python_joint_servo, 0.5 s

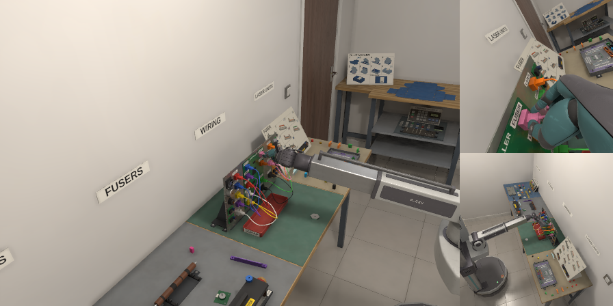R joints 3 98 240 -56 -60 145, 910 -184 1121, 89 -22 -41, -30 -95 -13, 0, tips 13 39 120, 18 63 123, 7 33 70, -8 29 64, -17 31 57. Torso joints 601. Base. Camera 460 1287 1964, 35 -81 -47, -93 -37 -6
arm.servo_j([0.045, 1.713, 0.240, -0.978, -1.051, 2.536])
arm.gripper.move(0.000)
arm.move_thumb(0.013, 0.039, 0.120)
arm.move_index(0.018, 0.063, 0.123)
arm.move_middle(0.007, 0.033, 0.070)
arm.move_ring(-0.008, 0.029, 0.064)
arm.move_little(-0.017, 0.031, 0.057)
torso.move(0.601)
base.move(0.000, 0.000, 0.000)

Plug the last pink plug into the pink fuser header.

arm.servo_j([0.041, 1.707, 0.243, -0.995, -1.050, 2.568])
arm.move_thumb(0.017, 0.054, 0.113)
arm.move_index(0.020, 0.041, 0.115)
arm.move_ring(-0.009, 0.029, 0.063)
arm.move_little(-0.016, 0.031, 0.058)
